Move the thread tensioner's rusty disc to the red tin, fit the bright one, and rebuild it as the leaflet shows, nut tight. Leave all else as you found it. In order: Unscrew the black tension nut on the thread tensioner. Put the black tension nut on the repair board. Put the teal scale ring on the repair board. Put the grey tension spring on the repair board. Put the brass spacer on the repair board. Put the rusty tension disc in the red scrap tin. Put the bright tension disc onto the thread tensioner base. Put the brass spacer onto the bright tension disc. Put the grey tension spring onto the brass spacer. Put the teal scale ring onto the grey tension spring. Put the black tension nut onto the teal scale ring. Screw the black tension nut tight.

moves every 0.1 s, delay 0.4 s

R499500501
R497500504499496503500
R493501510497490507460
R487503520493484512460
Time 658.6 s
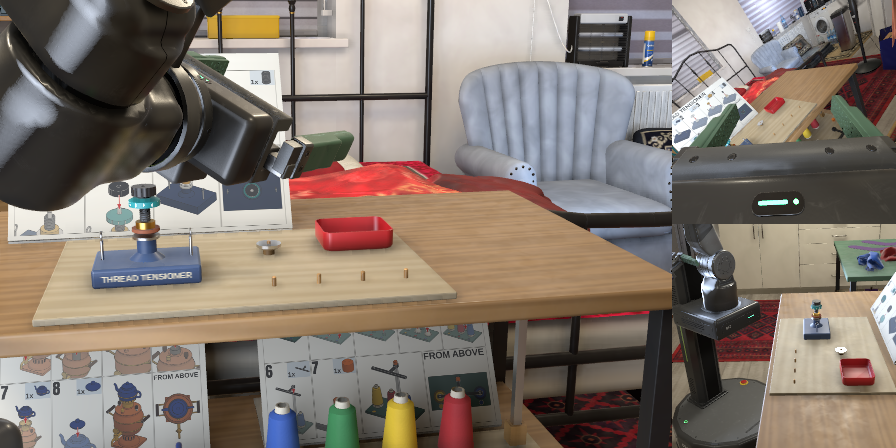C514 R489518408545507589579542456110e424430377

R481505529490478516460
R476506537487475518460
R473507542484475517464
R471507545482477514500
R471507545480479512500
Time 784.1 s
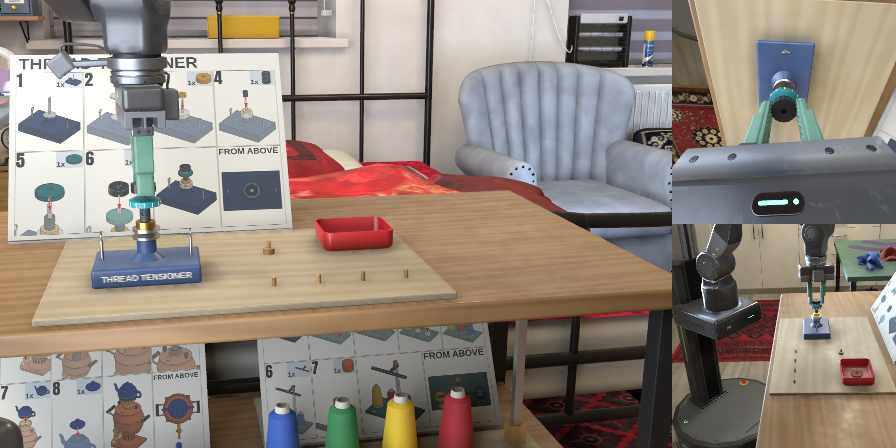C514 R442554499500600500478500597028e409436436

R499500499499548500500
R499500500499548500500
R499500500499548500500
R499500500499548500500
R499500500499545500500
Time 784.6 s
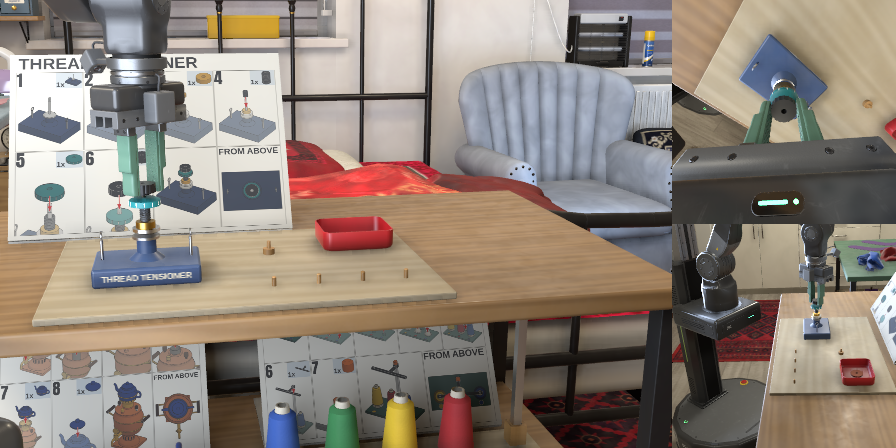C514 R442554499500600500564500577028e409436436

R499500500500528500500
hold
R500500500500501500500
hold
R500500500500500500510
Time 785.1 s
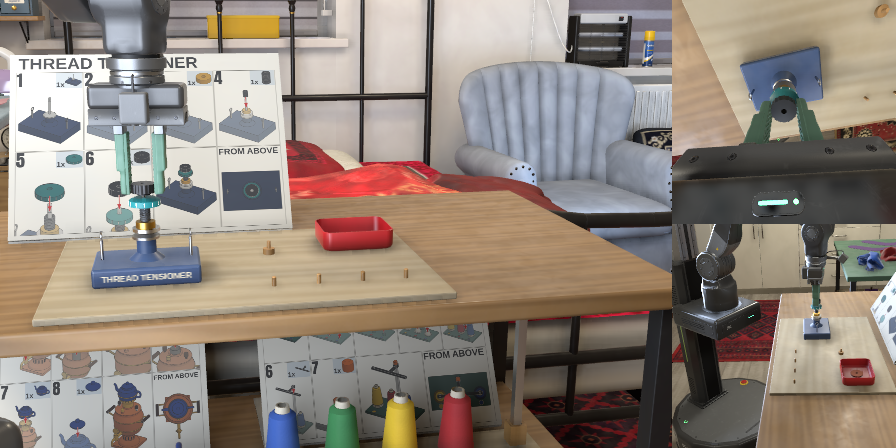C514 R442554499500600499600500501028e409436437

R500500500500500500508
hold
hold
R499499499500496500500
R499499499500476500500
R500499499500456500500
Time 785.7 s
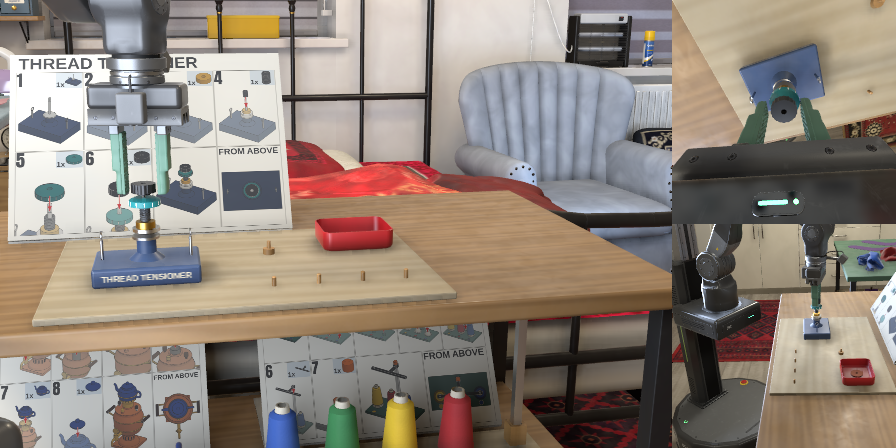C514 R442554499500600499600500498038e409436437

R500499499500448500500
R500499499500446500500
R500499499500446501500
R500499499500446501500
R500499499501446500500
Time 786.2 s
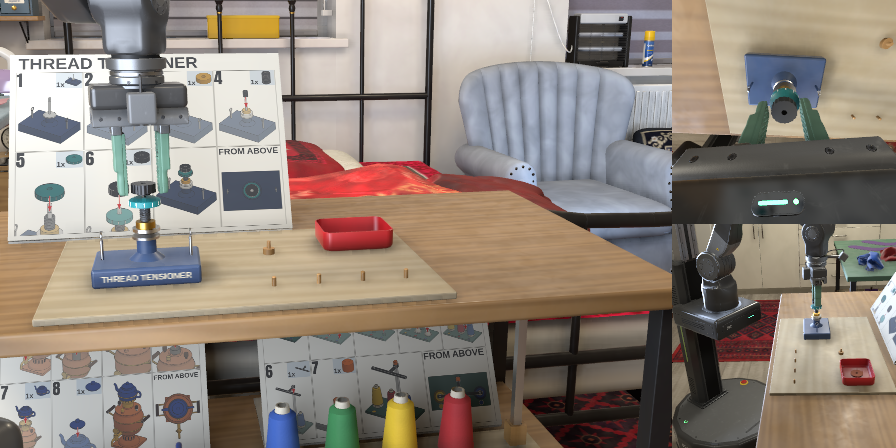C514 R442554500500600499591500542036e409436437

R500499499501445500500
R500499499500445500500
R500500499500446500500
R499500499500446500500
R499499499500446500500
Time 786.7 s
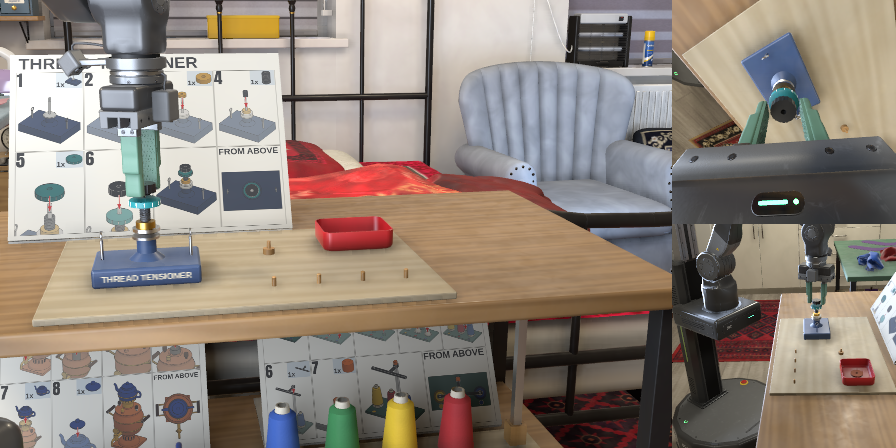C514 R442554500500600500510500599036e409436436

R500499499500446500500
R500499499500446500500
R500499499500446500500
R500499499500446500500
R500500499500446500500
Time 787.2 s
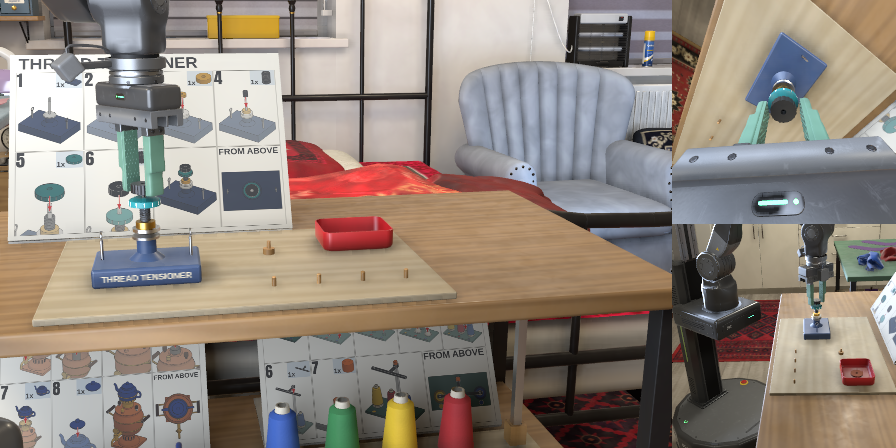C514 R442554500500600500419500559036e409436436

R500500499500446500500
R500499499500446500500
R499499499500446500500
R499499499500446500500
R500499499500446500500
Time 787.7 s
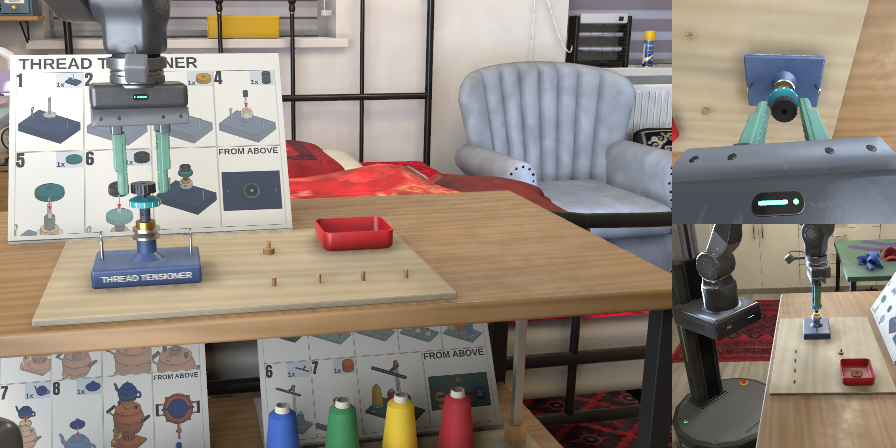C514 R442554500500600500408500460036e409436436

R500499499500446501500
R500499499500446501500
R500499499501446500500
R500499499501446500500
R500500499500445500500
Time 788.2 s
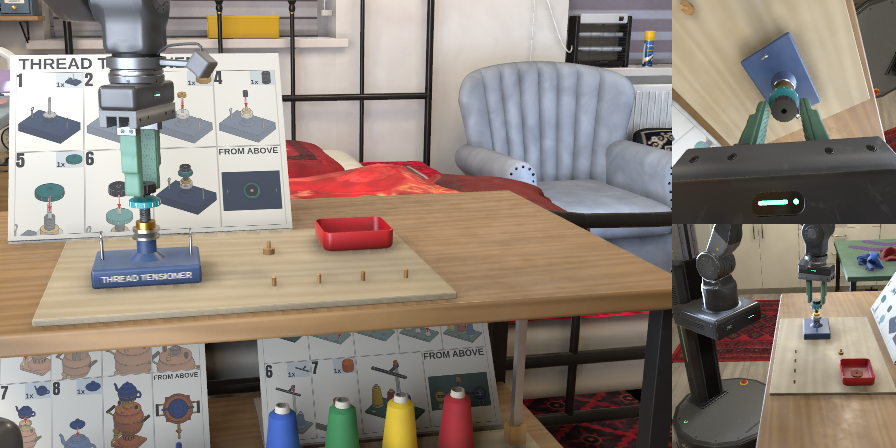C514 R442554499500600499488499401036e409436436

R500500499500449500500
R500499499500469500500
hold
hold
R499500499501500500464
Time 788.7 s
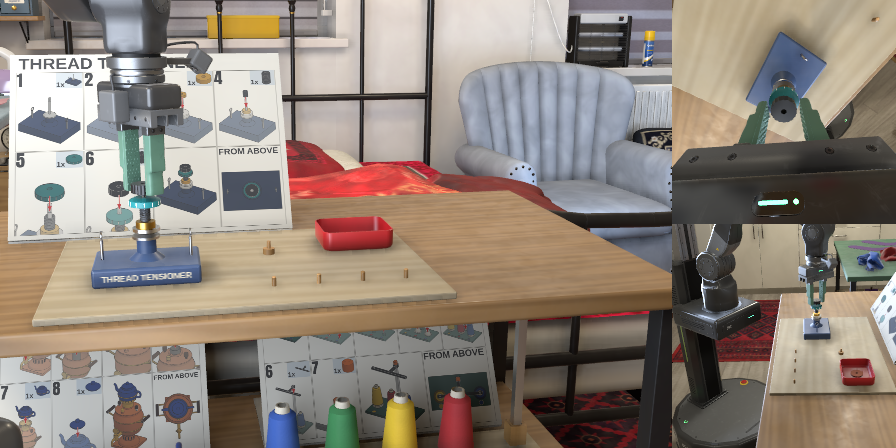C514 R442554499500600499579499439036e409436437

hold
R500499499500500500500
hold
hold
hold
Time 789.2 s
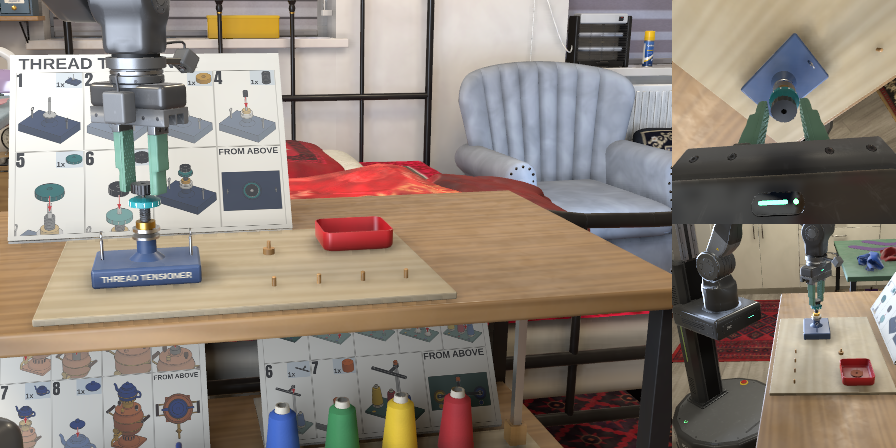C514 R442554499500600500589499454036e409436436

R500499499500504500500
R500499499500523500500
R500499499500544500500
R500499499500552500500
R500499499500554500500
R500499499500554500500
R500499499500554500500
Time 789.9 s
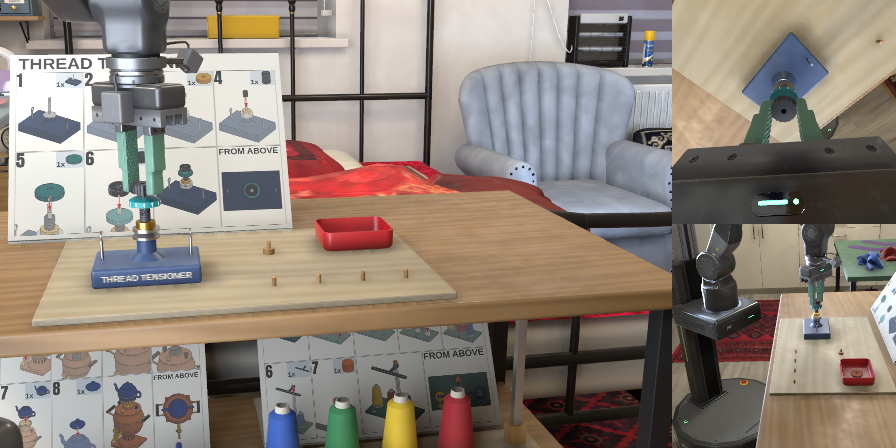C514 R442554499500600499581500441028e409436436

R500499499499554500500
R500499499499554500500
R500499499500554500500
R500499499499555500500
R500499499499555500500
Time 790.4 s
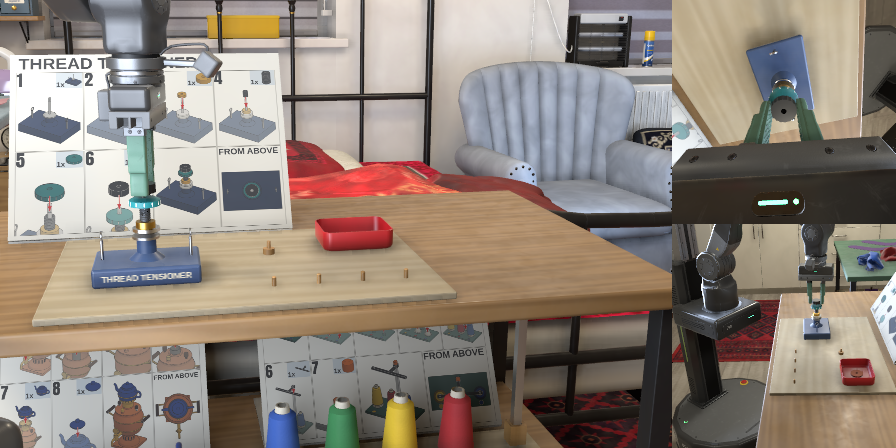C514 R442554499500600500492500400028e409436436

R500499499500554500500
R500499499500554500500
R500499499499554500500
R500499498499554500500
R500499498500554500500
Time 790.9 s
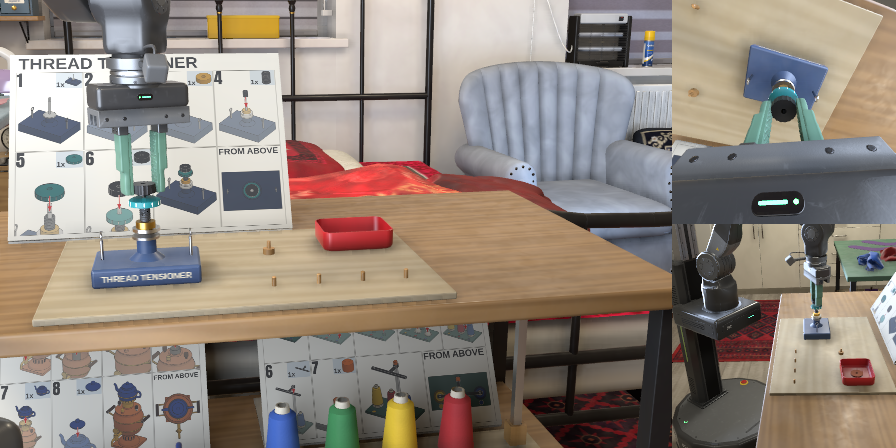C514 R442554500500600500410500457028e409436436

R500499498500554500500
R500499498499554500500
R500499498499554500500
R500499498499554500500
R499499499499554500500
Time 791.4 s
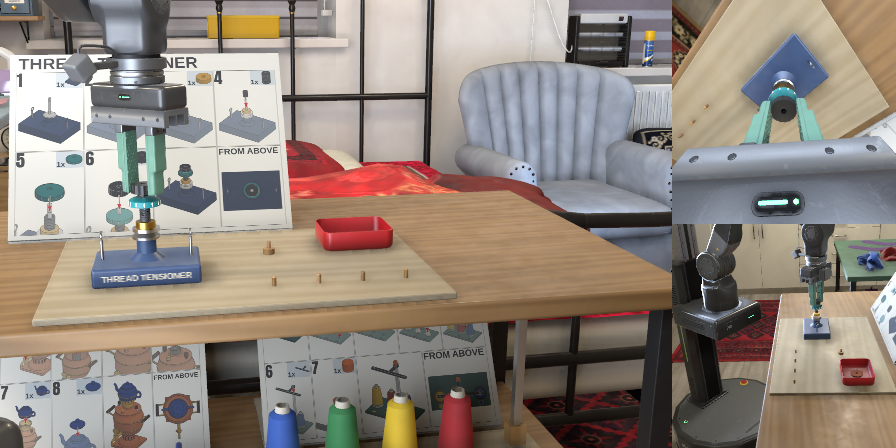C514 R442554500500600500417500556028e409436436

R499499499499555500500
R499499499499555500500
R499499499499554500500
R499499499499554500500
R499499499499554500500
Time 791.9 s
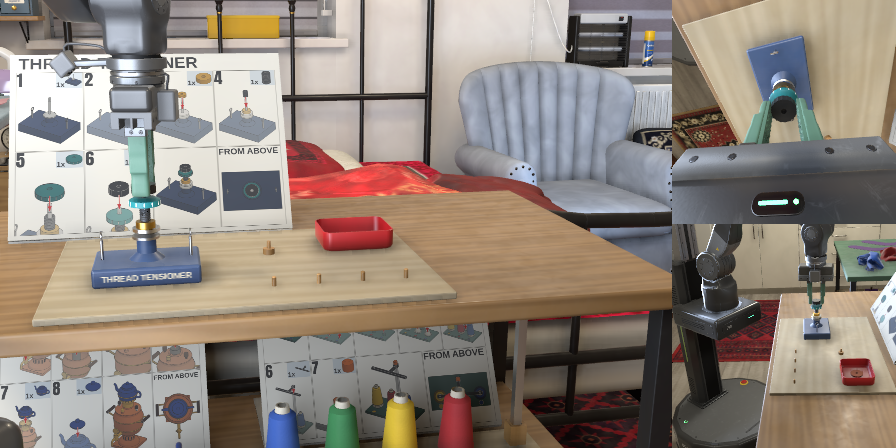C514 R442554500500600500506500600028e409436436

R499499499499554500500
R499499499499550500500
R499499499500531500500
R500499499500511500500
hold
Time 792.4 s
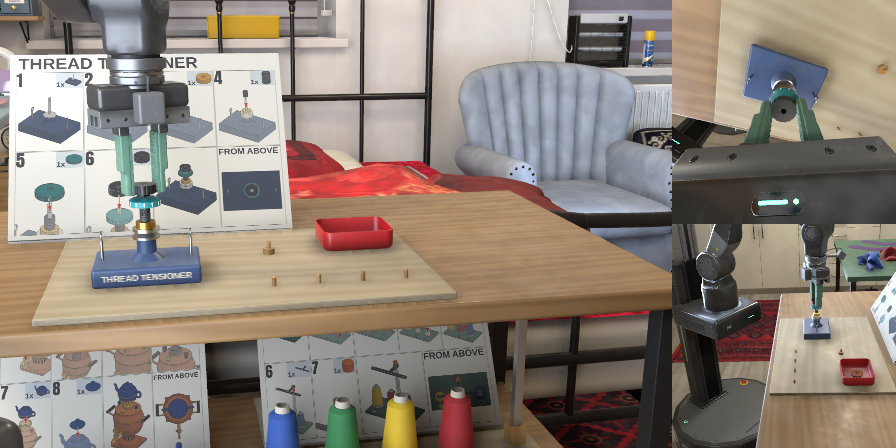C514 R442554499500600500589500545028e409436436

hold
R499499499500500500510
R499499499500500500508
hold
hold
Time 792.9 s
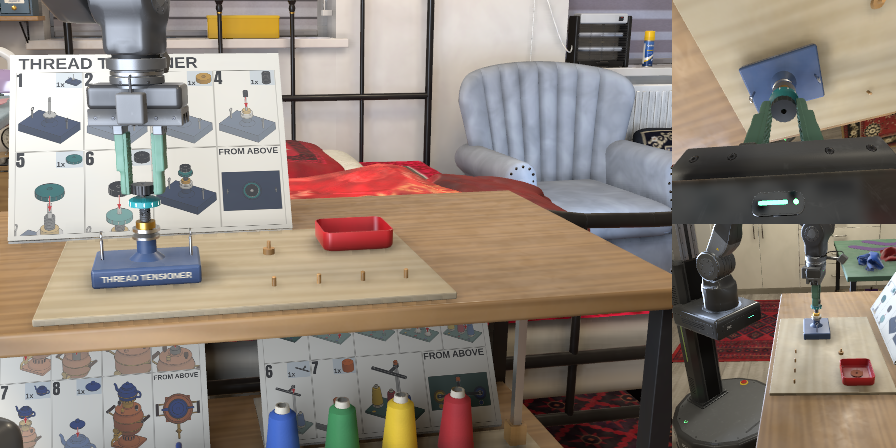C514 R442554499500600499600500498028e409436436

R500499499500496500500
R500499499500477500500
R500500499500456500500
R500500499500447501500
R500499499500446501500
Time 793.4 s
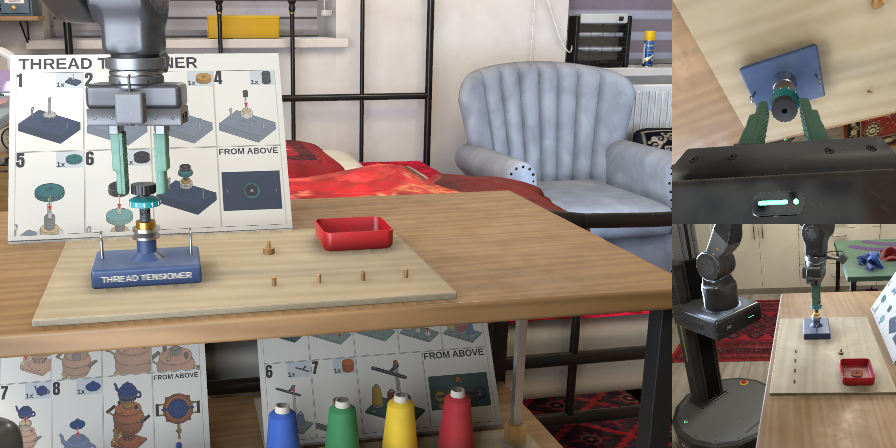C514 R442554499500600499600500499036e409436436

R500499499500446500500
R500499499500446500500
R500499499500446500500
R500500499500446501500
R499500499500446501500
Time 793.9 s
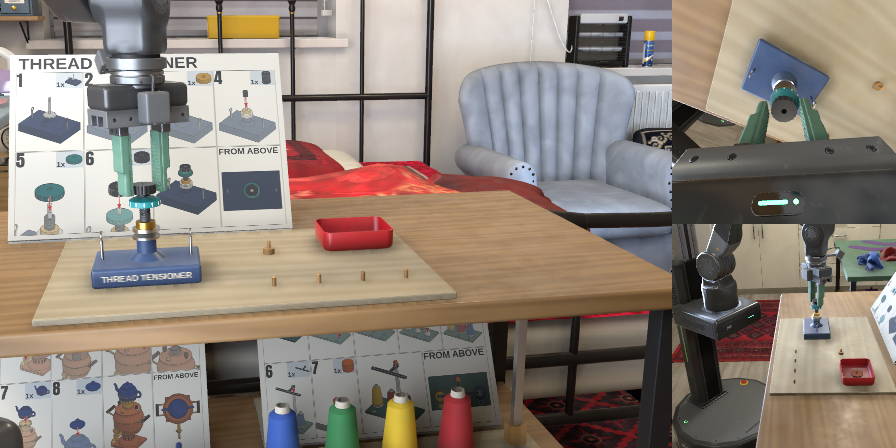C514 R442554499500600499566500575036e409436437

R500499500501446500500
R500499499501446500500
R500499499500446500500
R500499499500446500500
R499500499500446500500
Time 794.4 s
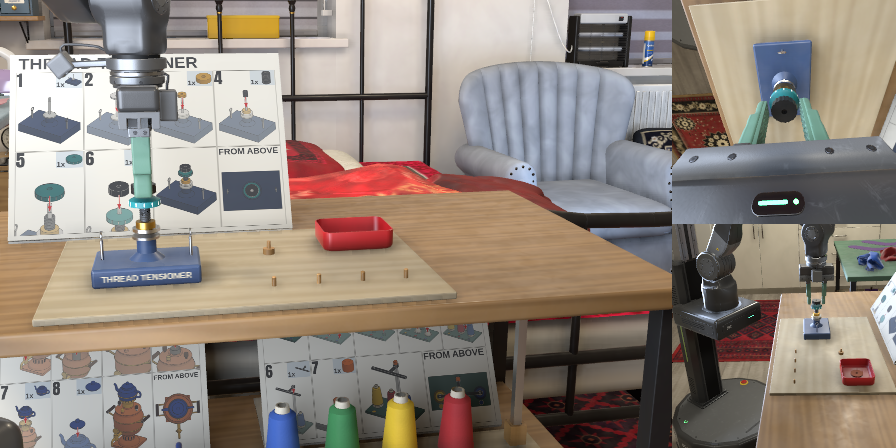C514 R442554499500600500469500595036e409436437

R499500499500446500500
R500499499500446500500
R500499499500446500500
R500499499500446500500
R500499499500446500500
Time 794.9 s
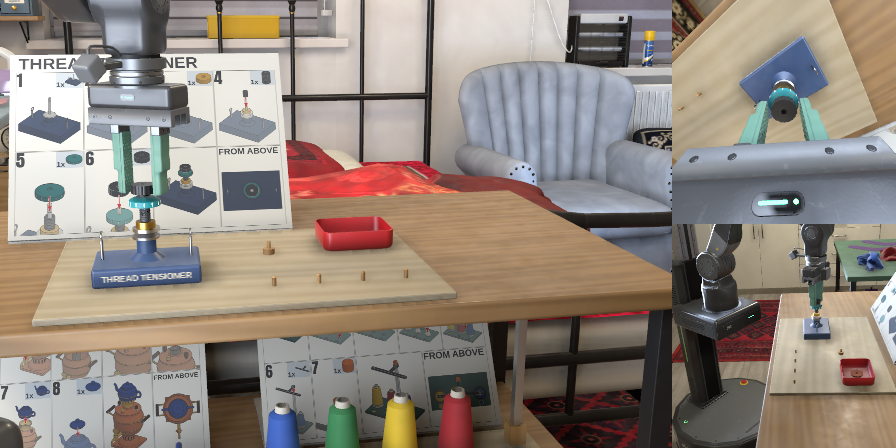C514 R442554499500600500402500521036e409436436

R500499499500446500500
R500500499500446500500
R499500499500445500500
R499499499500445501500
R500499499500446501500
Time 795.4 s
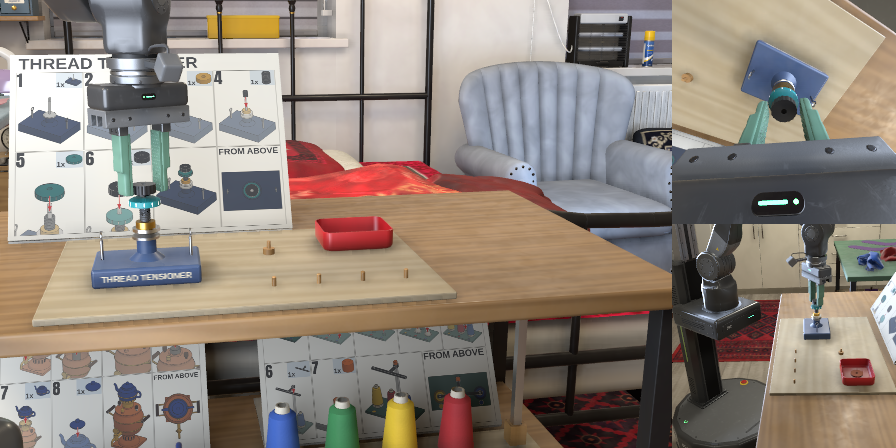C514 R442554499500600500432500427036e409436436

R501499499501446500500
R500499499501446500500
R499499499500446500500
R500500499500450500500
R500500499500469500500
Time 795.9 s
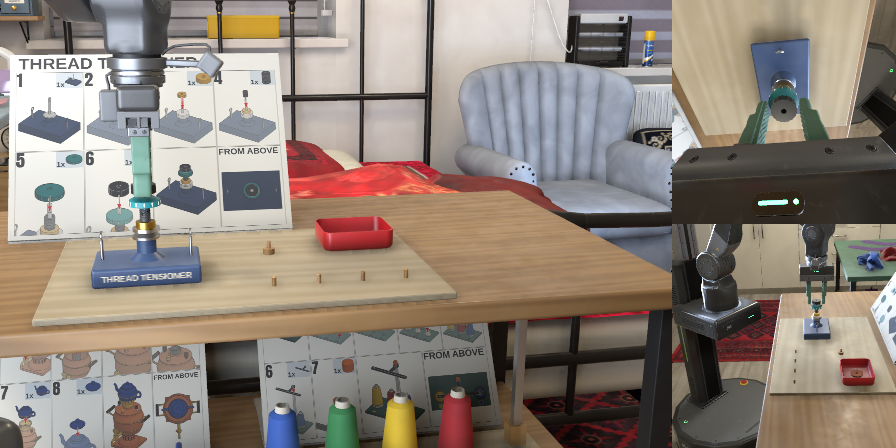C514 R442554499500600499529499404036e409436437

hold
hold
R500499499501500500464
hold
hold
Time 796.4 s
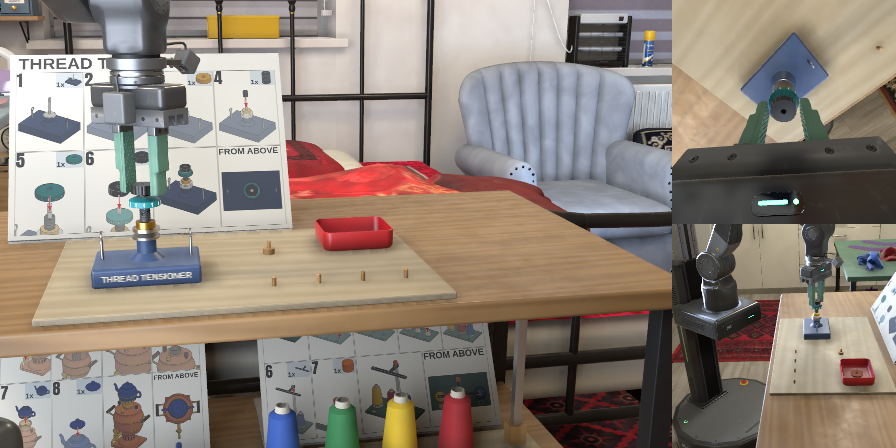C514 R442554499500600499589499454036e409436437

hold
hold
hold
hold
hold
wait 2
